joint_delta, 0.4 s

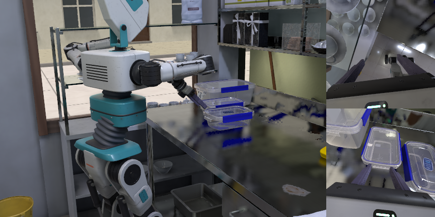R joints 92 11 -108 94 48 -88 113, 582 -75 79, 65 -28 -71, -39 -92 1, 70. L joints 123 76 -104 124 107 -101 59, 340 329 194, -1 1 -100, 18 -98 -1, 125. Torso joints 372. Camera -991 -1388 592, 67 70 -25, 71 -70 -3

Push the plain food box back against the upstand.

R490512501334502621373500
